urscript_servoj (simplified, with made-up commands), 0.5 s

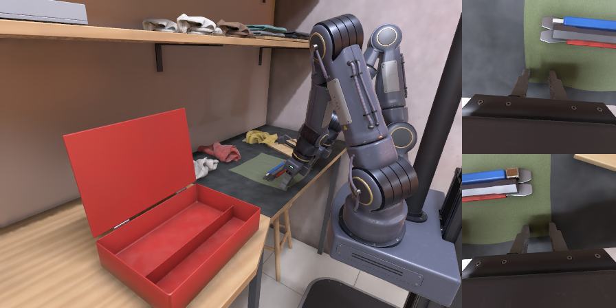R joints -21 20 -8 144 -89 22 100, 332 -172 16, 34 -3 -94, -8 -100 0, 34. L joints -36 35 3 131 -74 29 100, 350 29 16, 34 -3 -94, -8 -100 0, 33. Torso joints 441. Base. Camera 57 845 471, 51 -77 -38, -83 -56 2
right: servoj([-0.3603, 0.3406, -0.1466, 2.5168, -1.5561, 0.3797, 1.7470])
right: rq_move(177)
left: servoj([-0.6263, 0.6092, 0.0471, 2.2821, -1.2923, 0.5098, 1.7509])
left: rq_move(179)
set_torso([0.441])
set_base([0.000, 0.000, 0.0000])

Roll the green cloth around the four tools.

right: servoj([-0.3716, 0.3550, -0.1368, 2.5122, -1.5585, 0.3865, 1.7650])
right: rq_move(195)
left: servoj([-0.6377, 0.6241, 0.0529, 2.2695, -1.2862, 0.5144, 1.7609])
left: rq_move(207)
